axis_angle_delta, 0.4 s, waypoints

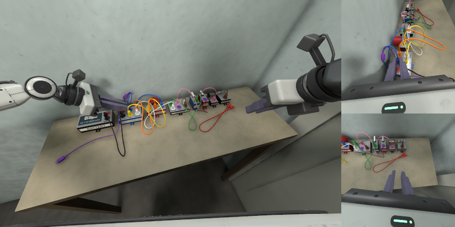R 410 -289 1036, 47 0 -88, 0 -100 0, 21. L 527 178 944, 35 -65 -67, -89 -46 -2, 11. Base. Head -2 50. Camera 147 -3 1338, 65 -3 -76, -4 -100 0

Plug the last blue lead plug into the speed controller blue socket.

right position: 0.0 0.0 0.0
left position: 0.0 0.0 -1.9; rotation: -0.17 0.97 -0.16 0.8; gripper: 0.0
base: 0.0 0.0 0.0
